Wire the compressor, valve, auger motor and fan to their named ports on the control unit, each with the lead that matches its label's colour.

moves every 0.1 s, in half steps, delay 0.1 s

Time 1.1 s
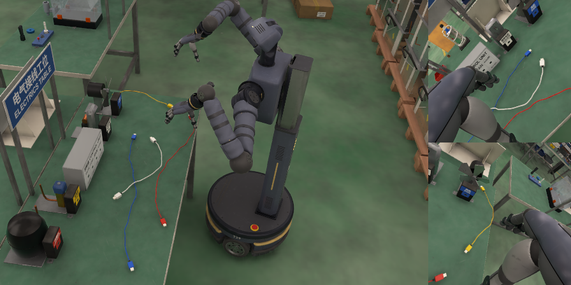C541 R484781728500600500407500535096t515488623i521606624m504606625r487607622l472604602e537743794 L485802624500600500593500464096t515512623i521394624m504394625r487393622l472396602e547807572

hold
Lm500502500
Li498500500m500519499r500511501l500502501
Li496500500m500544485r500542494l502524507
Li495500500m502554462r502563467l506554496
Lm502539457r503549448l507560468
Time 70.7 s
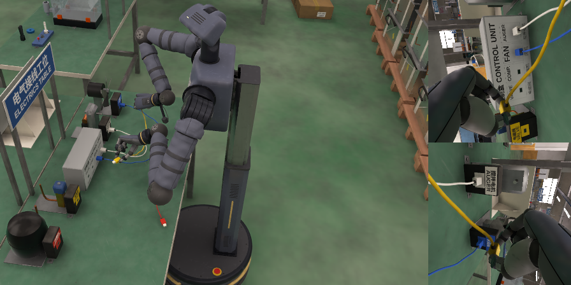C541 R431833692479564574404500473006t515532624i516561625m507545563r490542556l478542551e435751718 L419833597447564445571500430006t515468624i515440626m507455563r490457556l478458551e470808527

R498500480500494500500e500514494 L498500492500504500500
R494502458500486500500e500526494 L498500484500510500500
R490502434500476500500e502540490 L496502474500514500500
R486502416500470500500e502546486 L494504468500518500500
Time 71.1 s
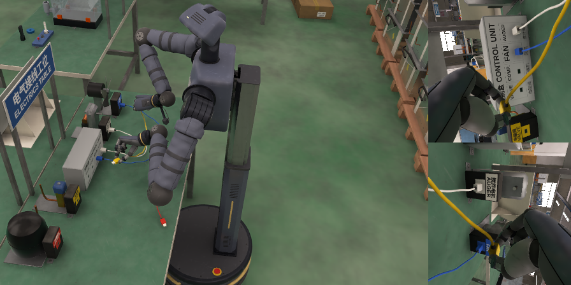C541 R430834687476564573405500469006t515532624i516561625m507545563r490542556l478542551e435754717 L419833595445564447569499427006t515468624i515440626m507455563r490457556l478458551e470806523

R486504406500468500500e504554482 L490504462500522500500
R484504404500468500500e506554482 L488504458502524500500
R484504404500466500500e506550478 L490504456502526500500
R484504406500466500500 L492502456500526500500
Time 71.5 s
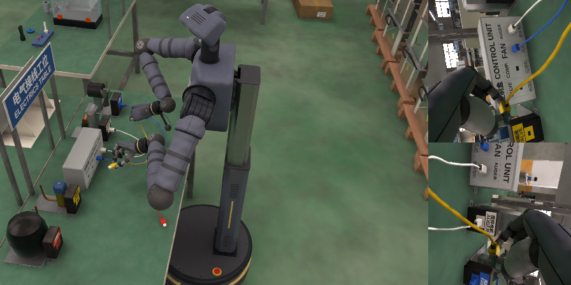C541 R426834667460564566415500448006t515532624i516561625m507545563r490542556l478542551e436765713 L416834588437564457557500418006t515468624i515440626m507455563r490457556l478458551e472795509

R484504404498466500500 L490504456500526500500
R482502402498464500500 L488504454500526500500
R482504404498466500500 L486506454502526500500
R482506406498466500500e500522472 L486506456502526500500
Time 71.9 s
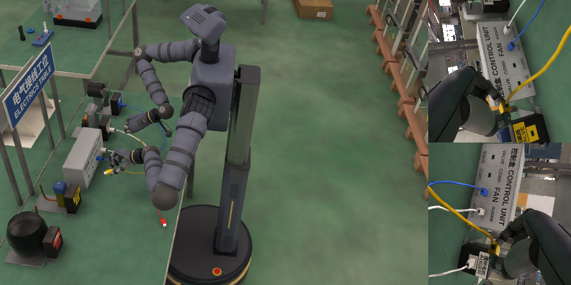C541 R421835643443564551433500425006t515532624i516561625m507545563r490542556l478542551e433769701 L413835577429564472537500407006t515468624i515440626m507455563r490457556l478458551e478775494

R482508406500466500500e514546490 L486508458500524500500
R480510410500466500500e520552494 L484510460500526500500
R476514410498466500500e522552492 L480514458502526500500
R470520412498468500500e514538484 L478518458500526500500
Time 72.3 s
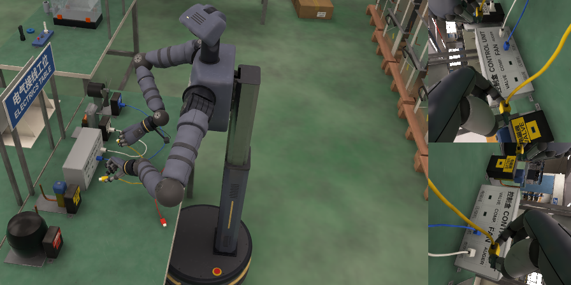C541 R417837624433564538451501413006t515532624i516561625m507545563r490542556l478542551e435777698 L410837569425564484521500402006t515468624i515440626m507455563r490457556l478458551e481766490

R470522422498470500500 L476524462500524500500
R470524430498472500500 L474524466502522500500
R470526434500476500500 L476526472500520500500t502481494i504520492
R470528438500476498500 L478526474498516500500
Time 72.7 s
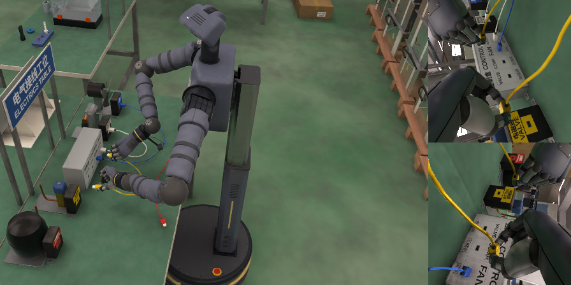C541 R410841606426564522472500404006t515532624i516561625m507545563r490542556l478542551e436781693 L405842561423564499502501400006t515468624i515440626m507455563r490457556l478458551e485765489

R472526442498478498500e494492464 L478524474500514500500e532556516
R476520454498482500500 L482518478500510500500e524548516
R484514470500488500500 L488512486500506500500e512528510
R492506488500494500500 Le502510504
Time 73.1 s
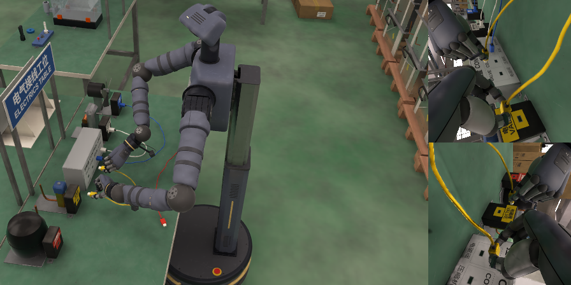C541 R403847592424564509488501401006t515532624i516561625m507545563r490542556l478542551e435780683 L400848556424565507491500400006t515469624i518440626m507455563r490457556l478458551e491776492

R498500498
L500498500
hold
Lt503480493
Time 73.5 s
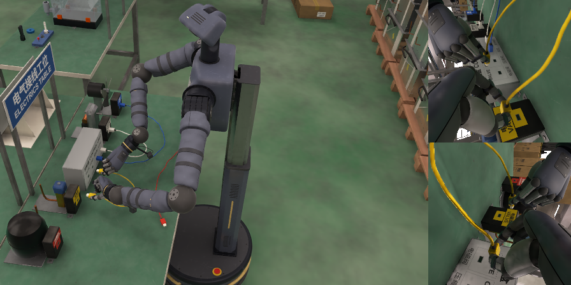C541 R403847591424564508490500401006t515532624i516561625m507545563r490542556l478542551e435780683 L399848555424564507490500400006t515469624i518440626m507455563r490457556l478458551e491776493

R498504500 L496504500502500500500
R488518500498498498500 L488518504504500500500
R478532502496498496500 L478532506508498500500
R468540504 L468540504510496500500
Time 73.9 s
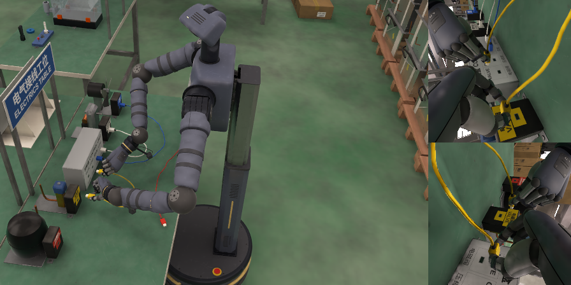C541 R401850591424565507491500400006t515532624i516561625m507545563r490542556l478542551e436782683 L398850556424564509491502400006t515468624i518440626m507455563r490457556l478458551e491783496

R466540504496498498500 L464538504510496500500t504480493
R470526504 L468524502
R476512506 L476510502502498500500
L488502500
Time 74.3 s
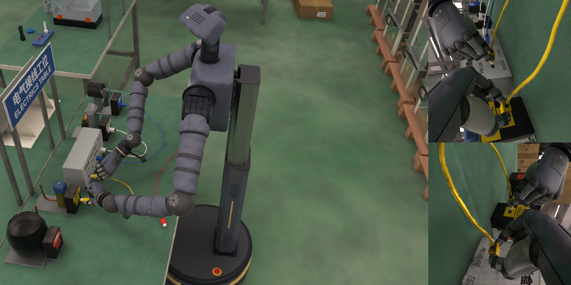C541 R394857592425566505491498400006t515532624i516561625m507545563r490542556l478542551e437785683 L390857556424564511493508401006t515468624i518440626m507455563r490457556l478458551e488791502

R498500502
hold
R500500500
Lt505480493
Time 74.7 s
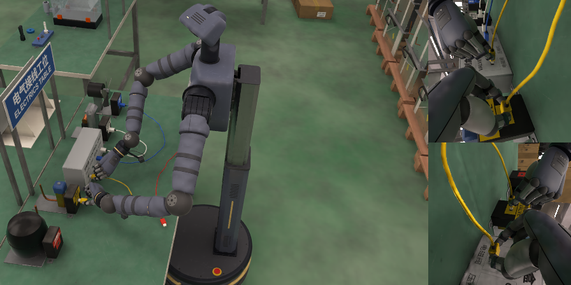C541 R393857592425566505491498400006t515532624i516561625m507545563r490542556l478542551e437785683 L390857556424564510493508401006t515468624i518440626m507455563r490457556l478458551e488791502

hold
R498500500 L498502502500502500500
R496500498502502500500 L498502502498504500500
R494500498 L494502502
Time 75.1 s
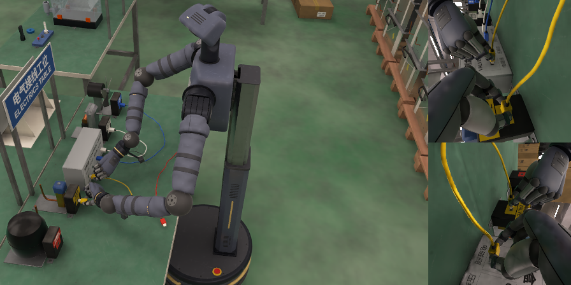C541 R393858592425566505491498400006t515532624i516561625m507545563r490542556l478542551e437785682 L389858557424564511492508401006t518469624i518440626m507455563r490457556l478458551e488792502

R490502498 L490500502
R488502500500498500500 L490500504500502500500
R488500504502496500500t502519493i502484494r500501499 L488498500498504500500
R482500506504494500500 L482500498496506500500t500480493
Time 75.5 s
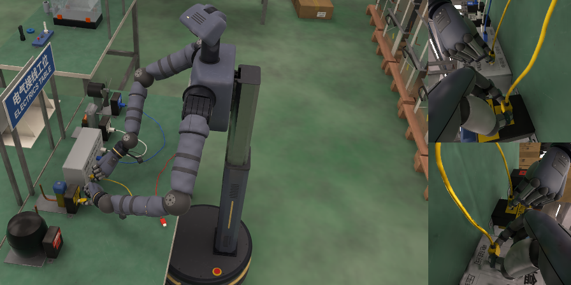C541 R392858591425566506491498400006t516532624i516561625m507545563r490542556l478542551e437785682 L388858557424564512491508401006t519469624i518440626m507455563r490457556l478458551e486792502

R478502504504492500500e488480496 L478500498494508502500
R480502504504494500500e490484496 L478500498
Re496492498
Rt499517494i503482494
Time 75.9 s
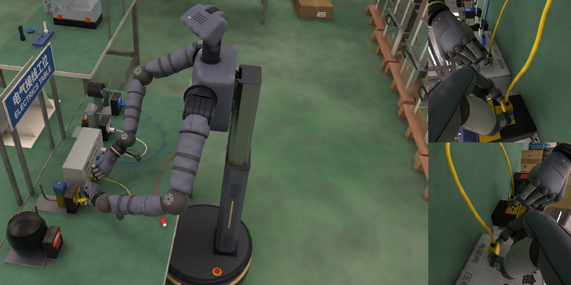C541 R391857592425566504496501400005t518533623i515562625m507545563r490543556l478542551e435782681 L388857557425564514486505401006t520469624i518440625m507455563r490457556l478458551e484792502

hold
Lt497481493
hold
Rt497517494
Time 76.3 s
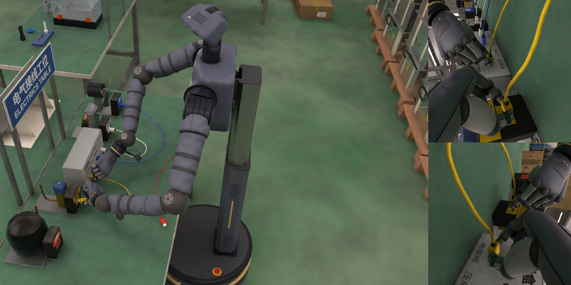C541 R391857592425566504496502400005t518533623i515562625m507545563r490543556l478542551e435781681 L388857557425564514486505401006t520469624i518440625m507455563r490457556l478458551e484791503

hold
hold
hold
hold
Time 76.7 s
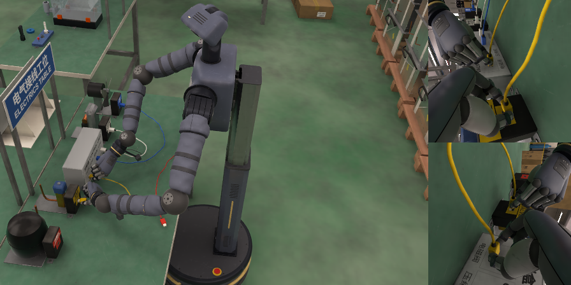C541 R391857592425566504496501400005t517533623i515562625m507545563r490543556l478542551e435781681 L388857557425564514486505401006t520469624i518440625m507455563r490457556l478458551e484791503

hold
hold
hold
hold
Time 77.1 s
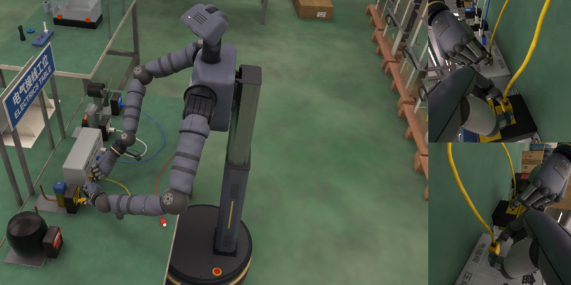C541 R391857592425566504496501400005t517533623i515562625m507545563r490543556l478542551e435781681 L388857557425564514486505401006t520469624i518440625m507455563r490457556l478458551e484791503

Rt497516495i504481493 Lt496481494
hold
hold
hold
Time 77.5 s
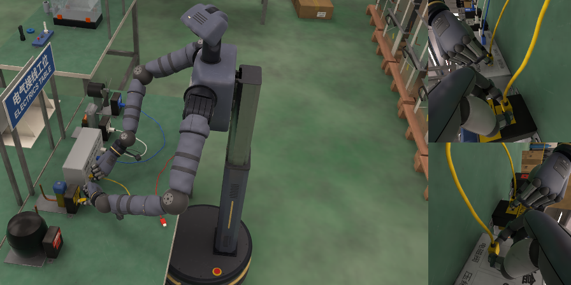C541 R391857592425566504496501400006t517533623i518561625m507545563r490543556l478542551e435781681 L388857557425564514486505401006t519469624i518440625m507455563r490457556l478458551e484791503

hold
hold
hold
hold
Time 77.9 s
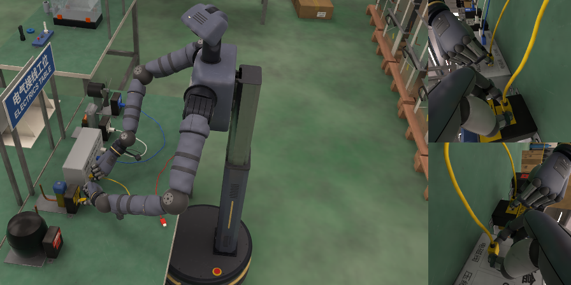C541 R391857592425566504496501400006t517533624i518561625m507545563r490543556l478542551e435781681 L388857557425564514486505401006t518469624i518440625m507455563r490457556l478458551e484791503

hold
hold
hold
hold
L492504498502496500500
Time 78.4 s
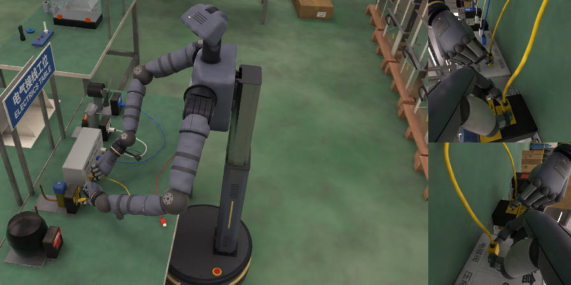C541 R391857592425566504496501400006t517533624i518561625m507545563r490543556l478542551e435781681 L388857557425564514486505401006t518469624i518440625m507455563r490457556l478458551e484791502

L502502498504492502500
L508502500504494504500
L510504500504496508500t500480493
L512506500504496516500t503480493
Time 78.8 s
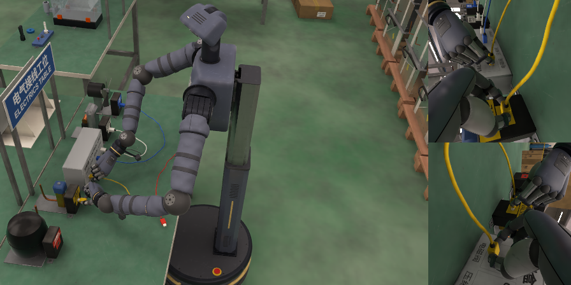C541 R391857592425566504496501400006t517532624i518561625m507545563r490543556l478542551e435781681 L389857557423563512490507401006t513469624i518441625m507455563r490457556l478458551e488793503

R486502502 L510506498504498524500
L506506498502500522500t506480494
L502504498502500516500
hold
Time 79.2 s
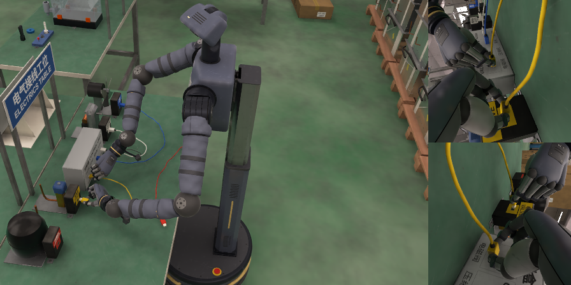C541 R391857592425566504496501400006t517532624i518561625m507545563r490543556l478542551e435781681 L391858557415551513490508401006t513469624i518440625m507455563r490457556l478458551e495799507

hold
R486502502
hold
hold
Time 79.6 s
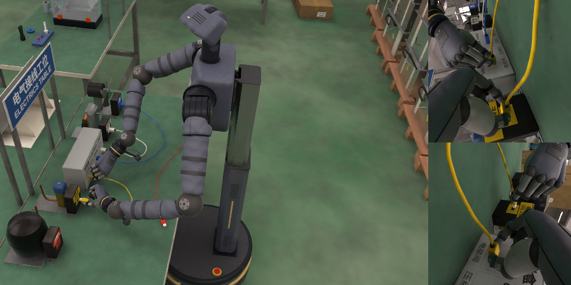C541 R391857592425566504496501400006t517532624i518561625m507545563r490543556l478542551e435781681 L391858556413548513490508401006t514469624i518440625m507455563r490457556l478458551e497801509

Lt505479493
L496504500
hold
L496504500
hold
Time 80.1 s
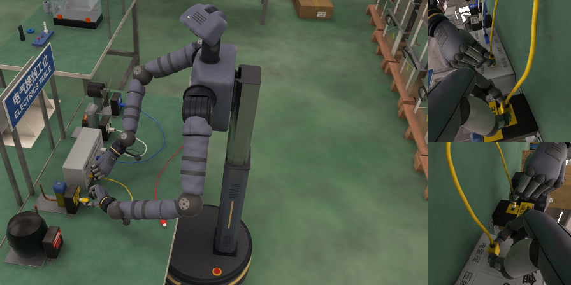C541 R391857592425566504496501400006t517532624i518561625m507545563r490543556l478542551e435781681 L391858557413548513490508401006t516469624i518440625m507455563r490457556l478458551e497801509

hold
hold
L496500500498498496500
Rt498518494i500483494 L494498500498496490500t505479493i501519493
L490496500498494484500
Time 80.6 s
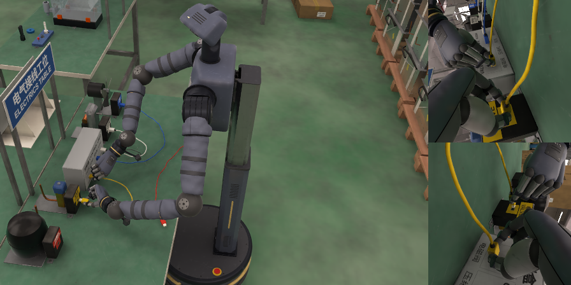C541 R391857592425566504496501400006t517532624i518561625m507545563r490543556l478542551e435781681 L391858557414549512490508401006t516469624i518440625m507455563r490457556l478458551e496800508

L490498500498494482500
L492498500498494484500
L494500500498496488500
L496500500500498494500t500481493
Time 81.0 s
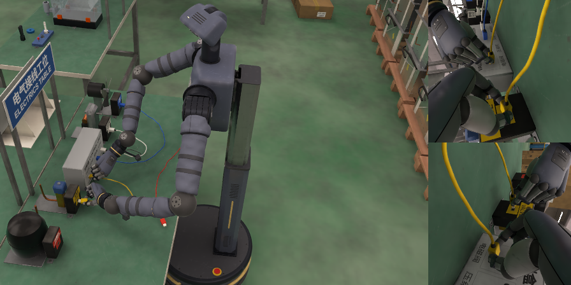C541 R391858592425566504496501400006t516532624i515561625m507545563r490543556l478542551e435781681 L390857557420559508496507400006t519468624i516440626m507455563r490457556l478458551e491794503

hold
hold
hold
Lt500482494i503519493
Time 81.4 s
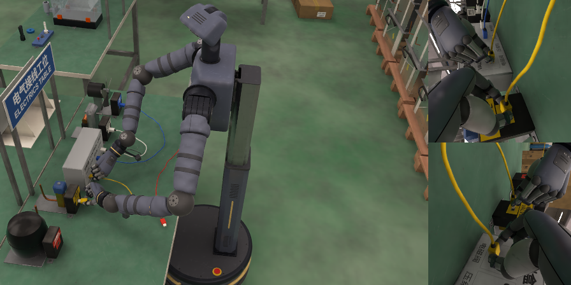C541 R391858592425566504496502400006t516532624i515561625m507545563r490543556l478542551e435781681 L389857557421561507497507400006t519468624i516439626m507455563r490457556l478458551e489792502

Ri503482493 Lt499484495i502517494
Lt499486495i502516494
Lt499487496i502515495
Li502514495
Lt500487496i502513495
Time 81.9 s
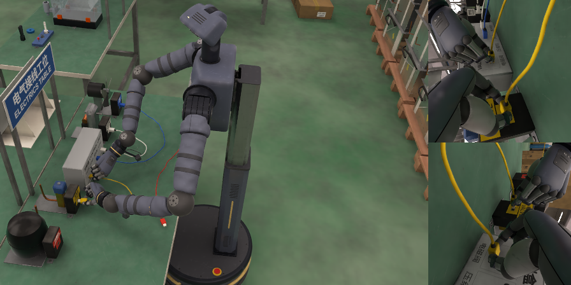C541 R391858592425566504496502400006t516532624i515561625m507545563r490543556l478542551e435781681 L389857557421561507497507400006t517469624i515440626m507455563r490457556l478458551e489792502

Lt500488497i502513496
hold
Lt500489497i502511496
Rt497517494 L498502500496504500500t500490497i502510497
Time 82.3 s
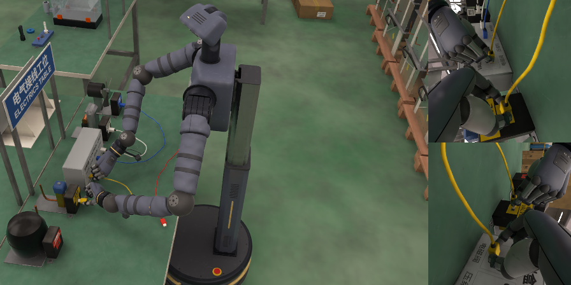C541 R391858592425566504496502400006t516532624i515561625m507545563r490543556l478542551e435781681 L389857557421561507497507400007t517469624i515440626m507455563r490457556l478458551e489792502

L498502500490508500500t500491497
L496500498490510500500i501509497
L498502500492508500500t500492498
L498502500494506500500i501508497
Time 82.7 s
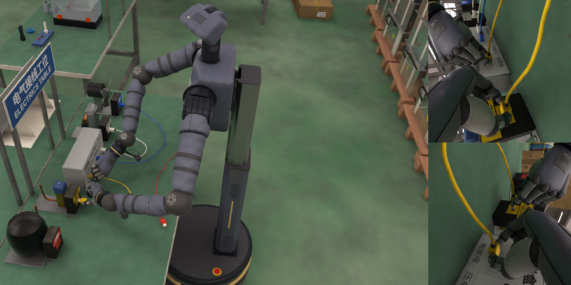C541 R391858592425566504496501400006t516532624i516561625m507545563r490543556l478542551e435781681 L389857556421561508492502400007t516469624i516439626m507455563r490457556l478458551e487790501

Li501508498
Lt500492498i501507498r500500501
hold
L498502500m500501501l500500501
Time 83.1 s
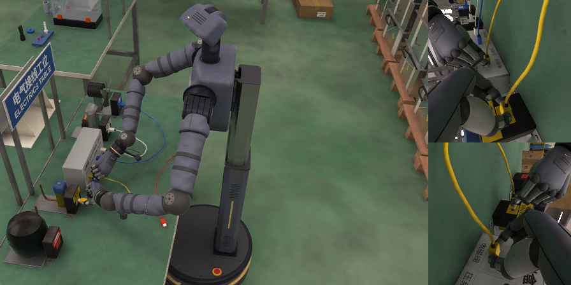C541 R391858592425566504496501400006t516532624i516561625m507545563r490543556l478542551e435781681 L389857556421561508489499401007t516470624i515439626m507455563r490457556l478458551e486789500

L498504502498500498500
L498504502496502498500
L494502502496502498500
L494502500
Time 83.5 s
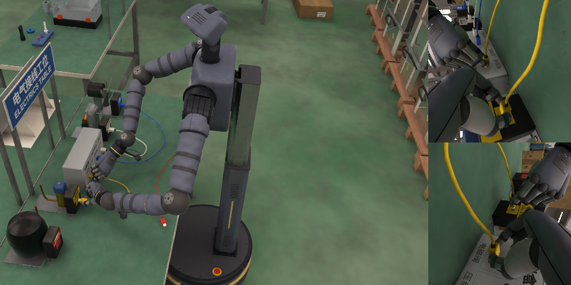C541 R391858592425566504496501400006t516532623i516561625m507545563r490543556l478542551e435781681 L389858557422562507489498401007t516470624i515439625m507456564r490457557l478458552e485788500

L490500500
Rt496517494 L490502500
hold
hold
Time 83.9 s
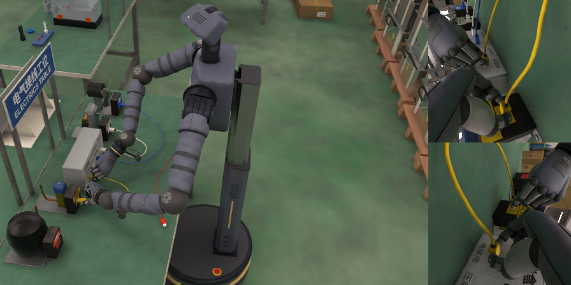C541 R391858592425566504496501400006t516532623i516561625m507545563r490543556l478542551e435781681 L388858557422562507488497401007t516470624i515439625m507456564r490457557l478458552e484788500

L492500500t500490497i502509497r500501501
L490502500498502500500t500484495i502515495m500500501
L484502500496506500500t501480493i503520493m499500500r500500499l501500500
L478502500496510500500
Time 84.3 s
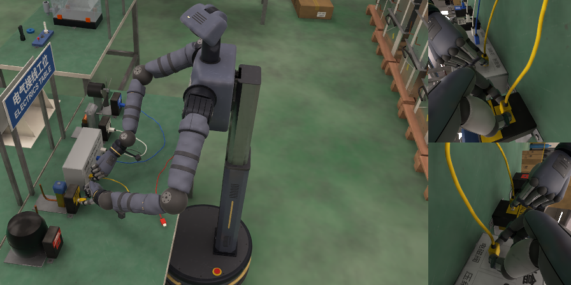C541 R391857592425566504496501400006t515532623i516561625m507545563r490543556l478542551e435781681 L388858557422562508487496401006t516469624i515440625m507456564r490458558l478458552e482788501

Lm500499499l500500499
L484500498498502502500i504520492
hold
Lt498482494m500500499
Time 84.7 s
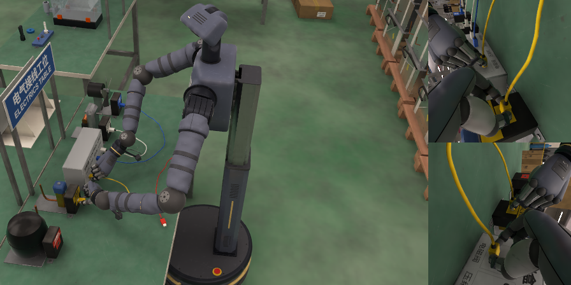C541 R391857592425566504496501400006t515532623i516561625m507545563r490543556l478542551e435781681 L387858557423562510483494402006t518468624i517439626m507455563r490457556l478458551e481788501

hold
Rt498521492i504479491 Lt498478492i502524490
R484502504500494502500t499527489i505473488 L486502500498500498500t499472488i503529486
R480502508502486502500t499528488i505473487 L482502500498502498500t499471488i504530485
